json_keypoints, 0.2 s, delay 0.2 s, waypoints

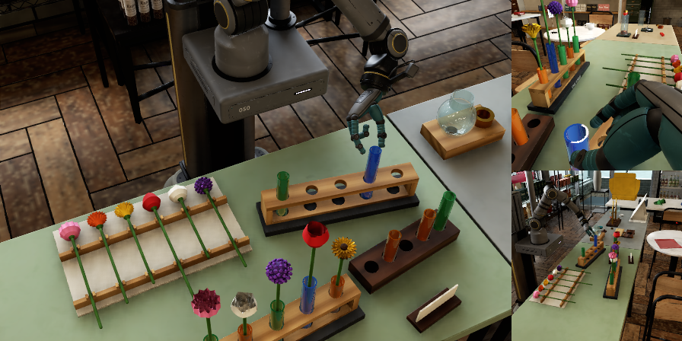R 479 113 166, 72 -1 -70, 1 -100 2, 19, tips 13 17 105, 13 62 106, 5 37 61. Base. Camera 1194 -455 1102, -60 26 -75, 40 92 0
{"arm": {"points": [392.5, 114.2, 249.2, 478.7, 133.0, 165.5, 478.9, 93.7, 166.1], "thumb": [12.6, 17.4, 104.8], "index": [12.6, 61.6, 106.0], "middle": [5.3, 37.0, 61.3]}, "base": [0.0, 0.0, 0.000]}

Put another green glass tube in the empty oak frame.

{"arm": {"points": [416.2, 137.0, 272.6, 501.8, 157.0, 188.6, 502.0, 117.1, 188.8], "thumb": [12.7, 16.8, 104.9], "index": [12.6, 62.4, 105.0], "middle": [5.6, 37.0, 61.9]}, "base": [0.2, 0.5, -0.001]}
